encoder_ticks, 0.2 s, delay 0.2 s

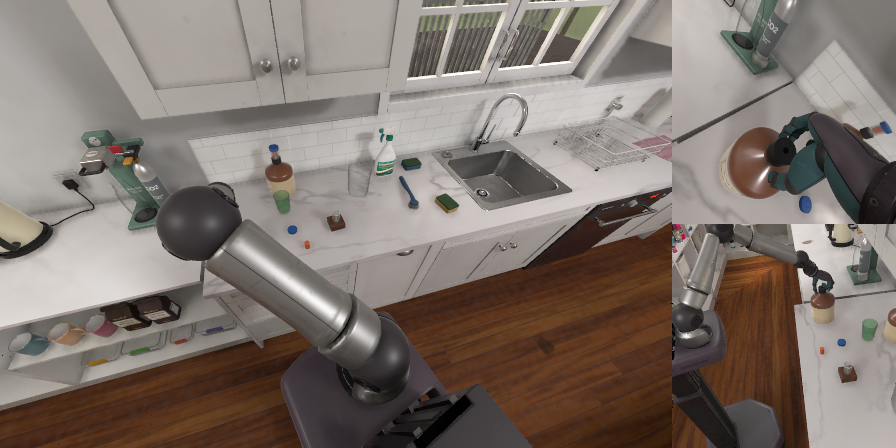R joints -36 51 -33 82 42 21 -17, 679 162 184, -2 -1 -100, 100 6 -2, 51, tips 15 14 124, 24 80 125, 6 79 125, -10 40 66, -22 39 59. Torso joints 862. Base. Camera 9 116 833, 56 -33 -76, -51 -86 0
1635,2625,1674,2980,2525,2287,1852,51,15,14,124,24,80,125,6,79,125,-10,40,66,-22,39,59,862,0,0,2048

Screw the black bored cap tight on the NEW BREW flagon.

1988,2627,2078,2864,2508,2475,1197,51,15,13,124,24,79,125,6,79,125,-10,40,66,-21,39,59,862,0,0,2048
